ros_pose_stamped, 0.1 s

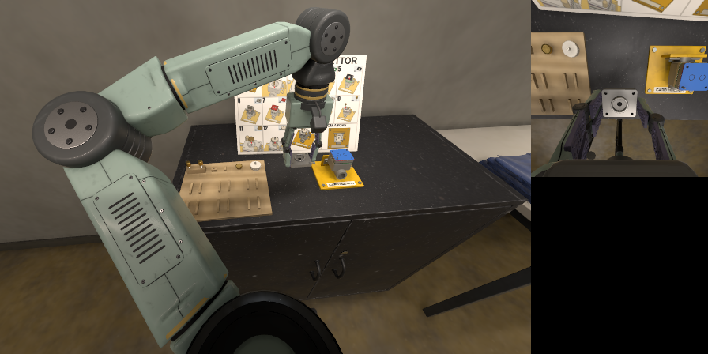R 618 -94 118, 0 0 -100, 9 -100 0, 54. Camera 237 -1 423, 71 -1 -71, -2 -100 0
pose: {position: {x: 0.6183, y: -0.0944, z: 0.1178}, orientation: {x: -0.999, y: -0.043, z: 0.002, w: 0.002}}
gripper: {position: 0.0536}

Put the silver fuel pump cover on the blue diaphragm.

pose: {position: {x: 0.6377, y: -0.1466, z: 0.1252}, orientation: {x: -0.999, y: -0.043, z: -0.001, w: -0.001}}
gripper: {position: 0.0505}
